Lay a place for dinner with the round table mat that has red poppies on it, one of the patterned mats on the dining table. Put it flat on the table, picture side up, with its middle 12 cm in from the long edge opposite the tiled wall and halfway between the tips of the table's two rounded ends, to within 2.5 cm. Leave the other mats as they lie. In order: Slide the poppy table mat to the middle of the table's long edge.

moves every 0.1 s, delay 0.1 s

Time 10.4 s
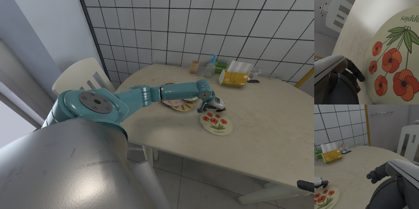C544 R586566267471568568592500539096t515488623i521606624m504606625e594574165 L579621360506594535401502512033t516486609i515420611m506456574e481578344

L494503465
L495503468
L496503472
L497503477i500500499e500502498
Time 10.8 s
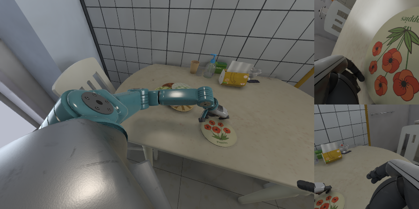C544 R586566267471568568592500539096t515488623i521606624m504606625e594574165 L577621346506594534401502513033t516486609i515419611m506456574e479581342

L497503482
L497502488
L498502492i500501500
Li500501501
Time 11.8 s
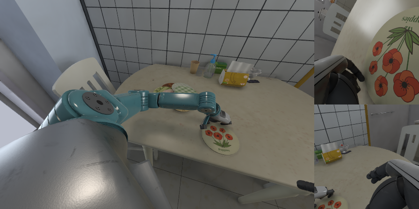C544 R586566267471568568592500539096t515488623i521606624m504606625e594574165 L576621339506594534401502513034t515488610i515420611m506456574e480582341

L498475506t500516511i502484510
L495464505t500517505i502488502
L489457499t503513500i501490498
L483456492t500507499i499493498
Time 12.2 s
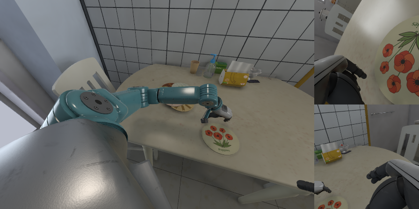C544 R586566267471568568592500539096t515488623i521606624m504606625e594574165 L575611341506594534401501513061t515504624i516401626m506456574e479578344

L480461486t499504499
L479469483
L481478484
L485485487
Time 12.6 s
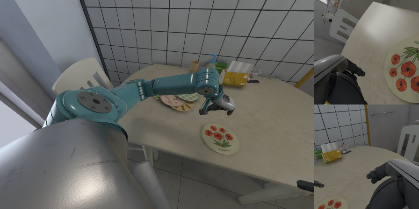C544 R586566267471568568592500539096t515488623i521606624m504606625e594574165 L567595335506594534401501513071t515512623i515396624m506456574e477572347

L492492493
hold
L500500500
hold
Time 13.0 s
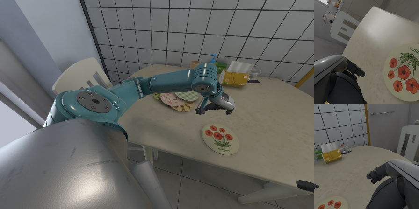C544 R586567267471568568592500539096t515488623i521606624m504606625e594574165 L563590332505594534401501513071t515512623i515396624m506456574e476571348

hold
hold
hold
hold
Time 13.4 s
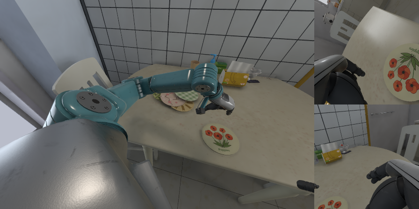C544 R586566267471568568592500539096t515488623i521606624m504606625e594574165 L563590332505594534401501513071t515512623i515396624m506456574e476571348

hold
hold
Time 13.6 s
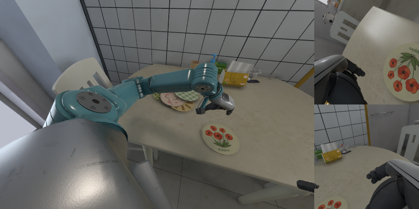C544 R586566267471568568592500539096t515488623i521606624m504606625e594574165 L563590332505594534401501513071t515512623i515396624m506456574e476571348

hold
hold
hold
hold
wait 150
done
